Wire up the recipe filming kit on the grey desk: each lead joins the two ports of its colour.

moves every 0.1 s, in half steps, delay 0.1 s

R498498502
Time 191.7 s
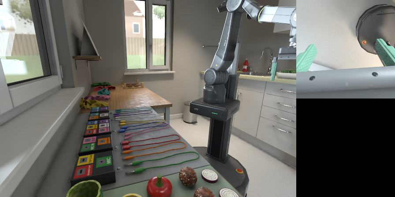C514 R644522393500600500429500571110e628423476

B502502496
B506507485
B512513470
B518520455
B523525444
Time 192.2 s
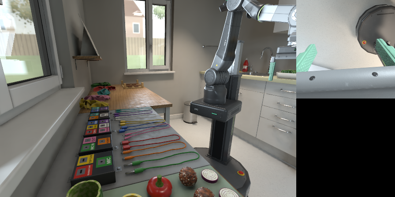C514 R634522386500600500435500576110e626423469

B526528435
B529530430
B530531428
B529530430
B527527435
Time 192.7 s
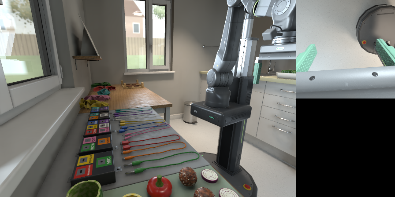C514 R601522366500600500457500590110e613423449

B523524443
B518520454
B512514468
B506507484
hold
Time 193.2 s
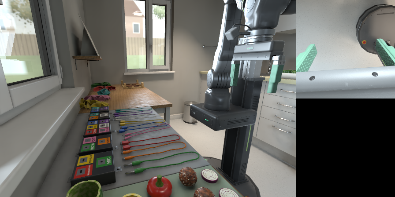C514 R579522359500600500471500596110e604423440

hold
hold
hold
hold
hold
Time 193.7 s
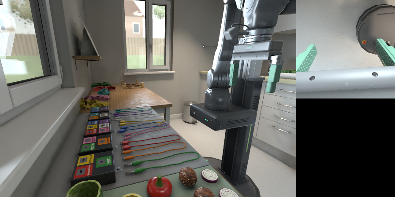C514 R579522360500600500471500596110e604423440

R498498502
R490496510
R478492521500502500500
R459486538498508498500
R440480552496514499497
R422474566493526497500
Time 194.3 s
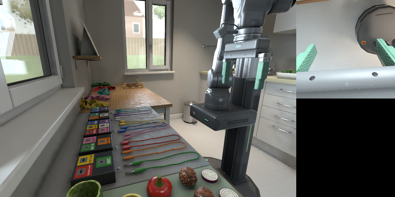C514 R573520365500600499475501597110e603423443

R411470573491536498487
R412468575489544496500
R415468572489550496488
R419468569489552496500
R420470567487554497487
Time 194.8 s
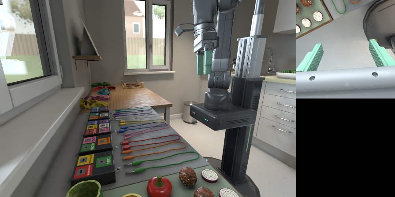C514 R547511385502599487517512598085e602420459

R422470564485556495500
R423470562485558495488
R425470559485558495500
R427470559485560497488
R427470559485560497500
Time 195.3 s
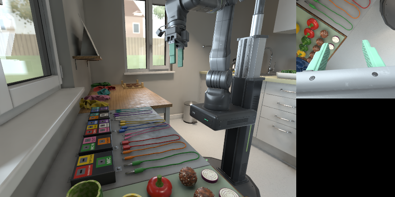C514 R528504400497597474561522576050e604420465

R429470559483560496490
R428472557483560496500
R430472556483562496493
R430472556481562498500
R430472556479560498497
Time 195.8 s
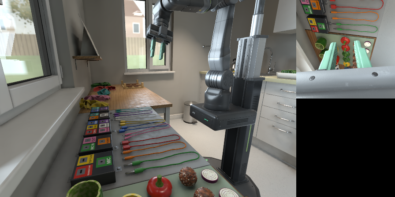C514 R507495417482591463594527520031e604420467

R430472556479560498500
R432472554479562498500
R432472554480562500500
R432472556478560501500
R430472556476560503500
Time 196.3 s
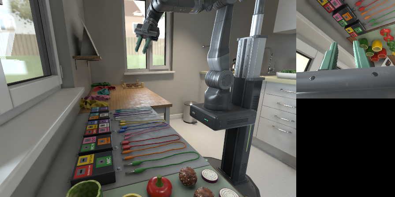C514 R488488432461583461589523460028e601420467

R430474556476560503500
R430472554476560503500
R430472554477558505500
R428474557475558508500
R429476559475556509500
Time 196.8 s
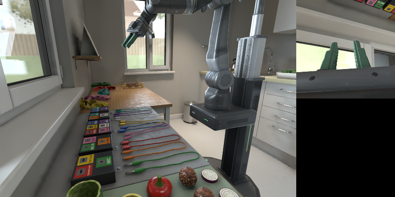C514 R468481447439573471553510416028e596420466

R434478553479546509500
R444484545485534505500
R460490533491522504500
R474494522497512503500
R490496510
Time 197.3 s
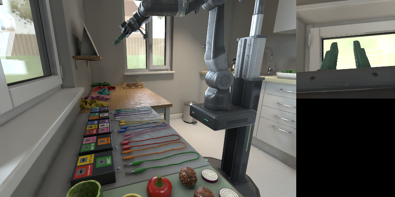C514 R455477458429567480526500404028e588421466

hold
R502498500500500502500
hold
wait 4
R504498499
hold
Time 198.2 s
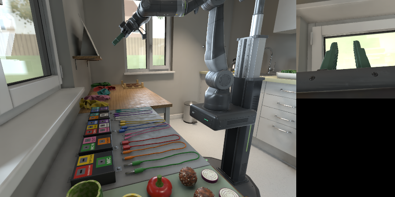C514 R454477459428567481526500403028e588421466

hold
hold
R502500500
R502506500e498508500
R502514500e498516500
R502522500e500524500
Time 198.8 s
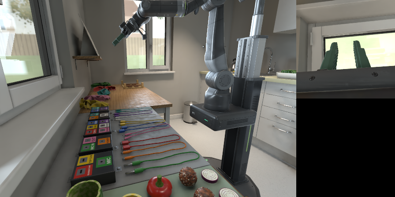C514 R455478459428567481526500403028e588423466

R502528500e500532500
R502536500e500540500
R500544500e498542500
R500550500e498542500
R502550500e498542500
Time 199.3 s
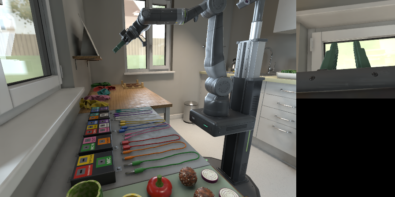C514 R454490459428567481526500403028e588433466

R504546499e500542500
R502540500e500542500
R502538502e500542500
R502540502e500542500
R502542500e500542500
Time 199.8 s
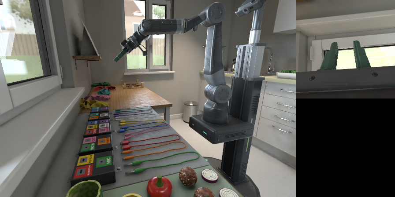C514 R455502459428567481526500403028e588444466

R502540500e500542500
R502540500e500542500
R502538500e500542500
R502542500e498542500
R502540500e498542500
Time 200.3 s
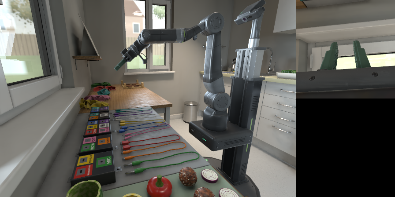C514 R455513459428567481526500403028e588456466

R500538500e500542500
R500540500e500542500
R502542500e500542500
R502542500e500542500
R502538500e500542500
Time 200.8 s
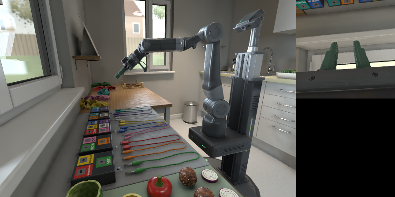C514 R454524459428567481526500403028e588467466

R502540500e500542500
R502542500e500542500
R502542500e500542500
R502540500e500542500
R502538500e500542500
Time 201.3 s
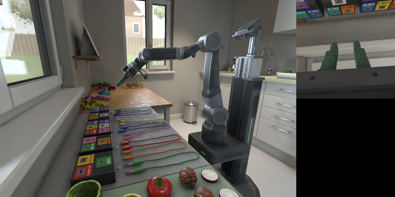C514 R455536458428567481526500403028e588479466

R502540500e500542500
R502542502e500542500
R500540502e500542500
R500538500e500542500
R502540500e500542500
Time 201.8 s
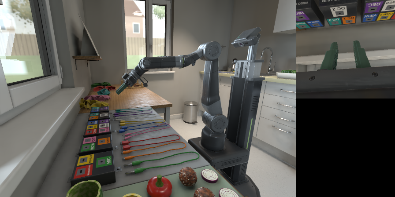C514 R454547459428567481526500403028e588490466

R502540500e500542500
R502534500e500542500
R502528500e502540500
R502520500e500528500
R500510500e500514500
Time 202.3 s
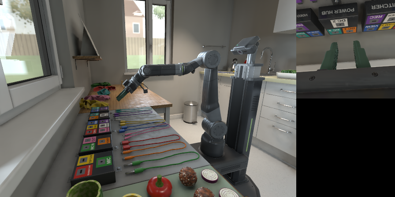C514 R455555459428567481526500403028e588499466

hold
hold
R502500500
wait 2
R500508500
R500518500500500500497
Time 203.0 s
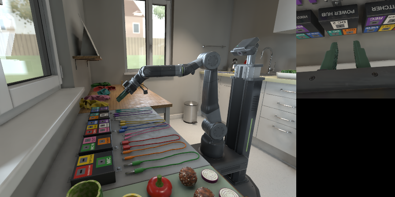C514 R454557459428567481526500403028e588501466

R498536500
R498550500
R496560501
R498564500
R498568500
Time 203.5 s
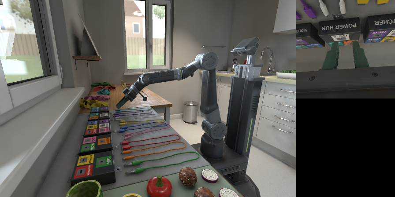C514 R453571459428567481526500403025e584502465

R500566500
R500562500
R502556500
R502540500
R502524500
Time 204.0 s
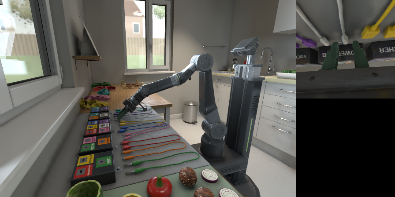C514 R453586459428567481526500403025e577503465

hold
R502506500500500500475
hold
hold
hold
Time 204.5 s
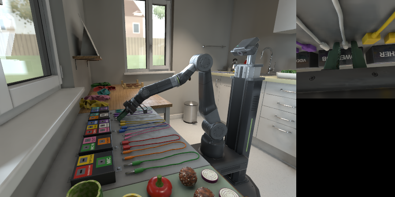C514 R453587459428566481526500403010e577503464

R500506500
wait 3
R500492500
R500476498
R499446494504496501500
R499428488513490503500
R497422478526476507500
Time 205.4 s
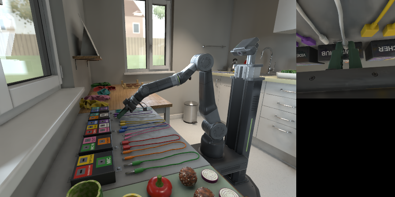C514 R453582458428567481527502404009e579503465

R494426471541462508500
R491438469549452510500
R493450469554448511500
R493460469554446513500
R493466467554446513500
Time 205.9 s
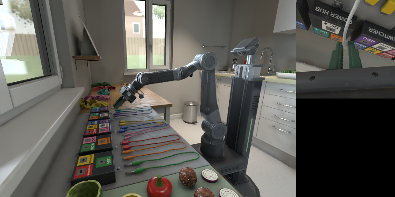C514 R451563450430569481560542432009e583502463

R493474469556446512500
R493476469556444512500
R491480467556442512500
R491484469556442512500
R493486469556442512500
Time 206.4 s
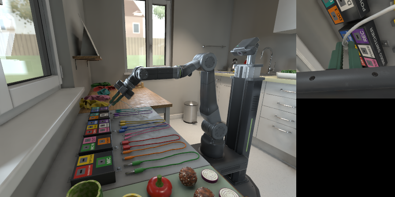C514 R449556441432570481572570499009e580503461

R493488469554442513500
R493492467554442513500
R493494469554440513500
R493498469556440512500
R493500469554440513500
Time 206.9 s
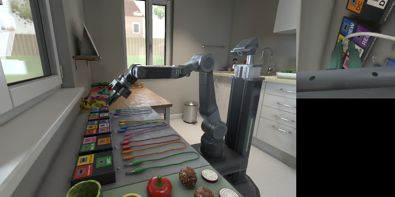C514 R446554433433572481544559568010e576504457

R493506467554440513500
R493510467554440513500
R492518465552442513500
R493528467548444512500
R496542470539456508500
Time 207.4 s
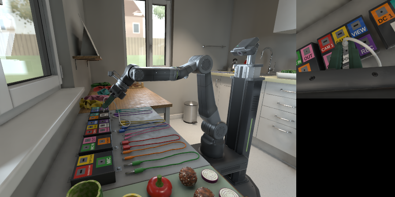C514 R444557424435574481496522598010e572506454

R497550476526470507500
R497544488513484503500
R501528496
R502514500
R502504500
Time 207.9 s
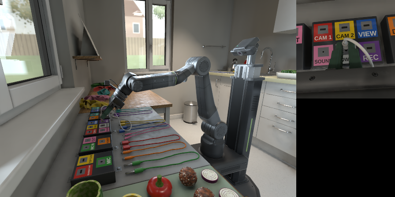C514 R443569419436575481472500596010e569508451

hold
hold
hold
hold
hold
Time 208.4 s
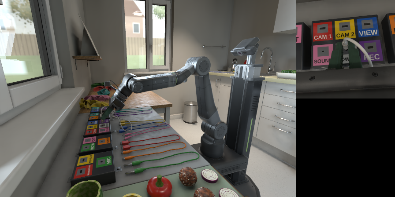C514 R443569419436575481472500596010e569508451

hold
hold
R502500502
R502504502
R502508500
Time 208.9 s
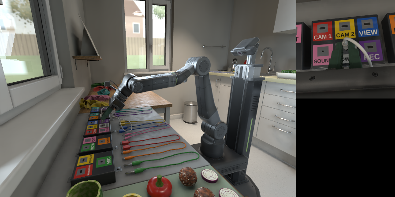C514 R443569419436575481472500596010e569508451

R502508500
R502508500502498500500
R502508502
R502508502500500500500
R502508502
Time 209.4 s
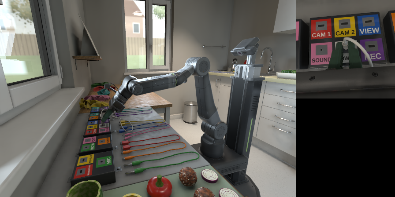C514 R443572419437575481471500596010e568508451

R500508500
R502510500
R502512500
R502516500
R500518500
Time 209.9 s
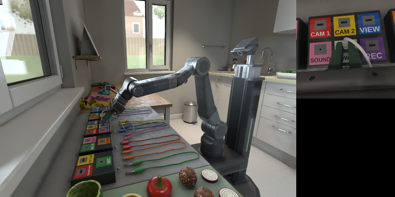C514 R443574419435574481471500596010e568508451

R500520500
R500522500
R500524500
R500520500
R500522500
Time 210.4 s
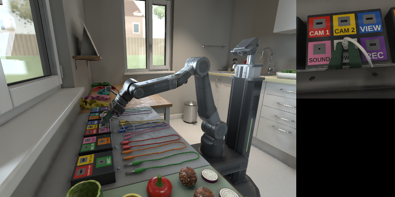C514 R443575419435574481471500596010e568508451

hold
R500524500
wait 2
R500512500502500498500
R500502500500500500511
R500500500
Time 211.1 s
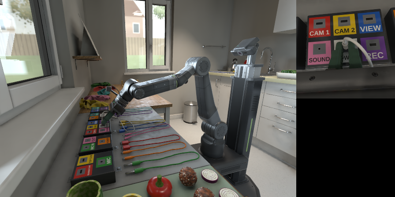C514 R443575419434573481471499596010e568508451

hold
hold
R504498501
R513490503
R526480507
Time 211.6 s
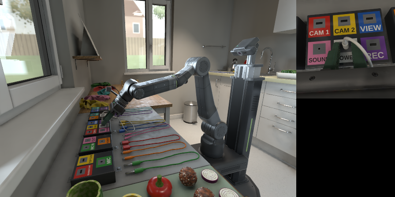C514 R444575419435573480471500596021e569507451

R549466510
R572454509
R595442502502498502500
R603436496511492504500
R581436497530478508500
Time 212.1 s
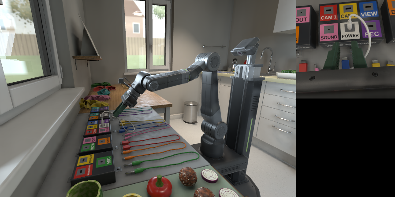C514 R464562420434572481469496595021e589501459

R548444502550464512500
R521452510562458513500
R506456517566456512503
R497464523566454510500
R493470532567454506500
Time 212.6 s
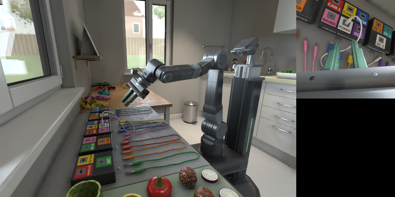C514 R471550422430572494443451566021e596500461

R486476540568456504500
R481482545567458500500
R476490550565458498500
R473494555564458494500
R472502559564460492500
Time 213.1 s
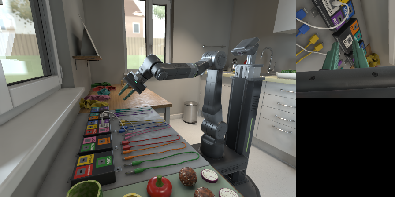C514 R466545434429570509430429499024e593500461

R470506562563462490503
R469510562563462486500
R467518565560462485504
R465526567558464483500
R465534567555466482500
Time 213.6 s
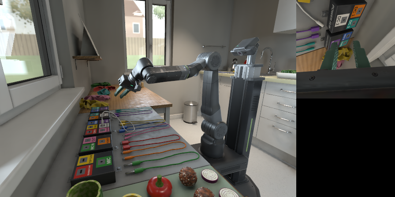C514 R456549453432568526436461434028e584502459

R464548567553468480500
R465560565547472480500
R474570551533480485500
R483572534521486491500
R492556518
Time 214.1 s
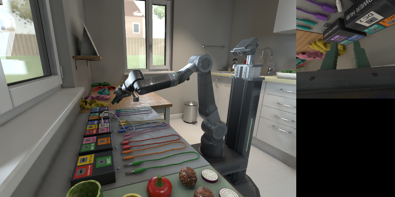C514 R447566468435567535451499413028e573505459

R497536507504498499500
R502516500
hold
hold
hold
R504506499
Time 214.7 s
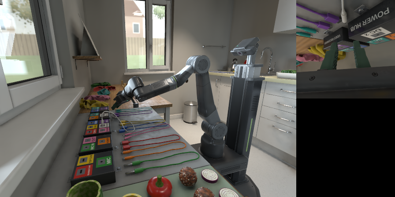C514 R447571468435567536452500413028e571506459

R507516496500500500491
R509530494
R511542494498502500500
R509550496
R508550498
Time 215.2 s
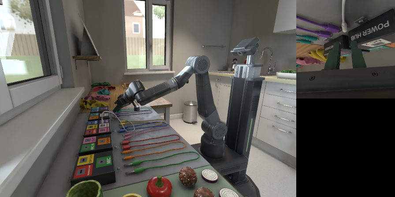C514 R448579467436567536451500413019e570506458

R504538499500500502500
R502522500
R502508500500500500500
hold
hold
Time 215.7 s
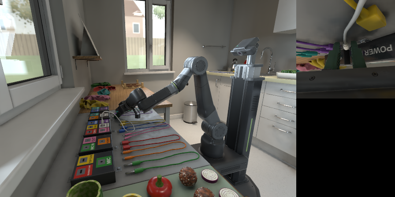C514 R449586467435567536451500413019e568507458

hold
hold
R502498502
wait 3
R498498502
R495498503
R491498504
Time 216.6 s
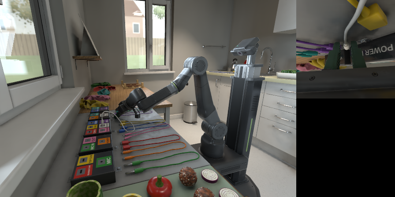C514 R448586467435567536451500413019e567507458

R491498506
R493498506
R493498506
R491500506
R491500506
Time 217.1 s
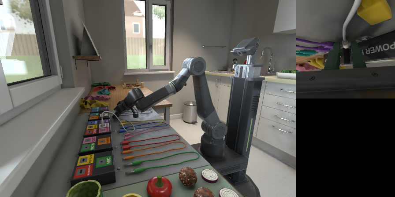C514 R446586469435567536451500413019e565508458

R493500506
R497502505
R498504502
hold
hold
R500504502500500500481
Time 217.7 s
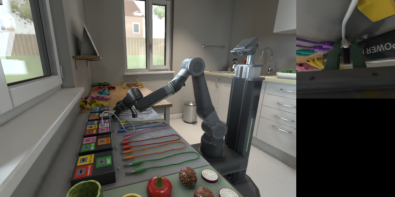C514 R444586469435567537451500413019e564509458

hold
hold
hold
hold
hold
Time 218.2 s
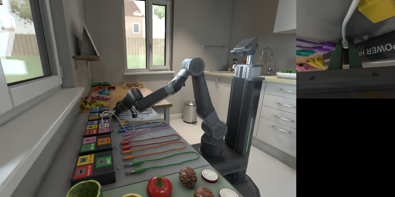C514 R444586469435567537451500413010e564509458

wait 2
R502490500
R500472500
R500444498495504503500
R497424495487508507500
R494418493470518515500
R492422490455528520500
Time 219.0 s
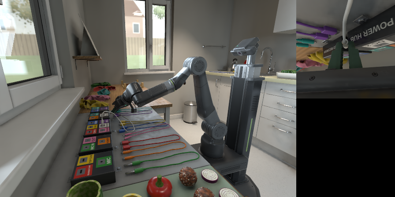C514 R444574469434567535447492416010e569507459

R491434488444536523500
R489448488437540522500
R489458488435540520500
R489464488432542519500
R489472486432544515500
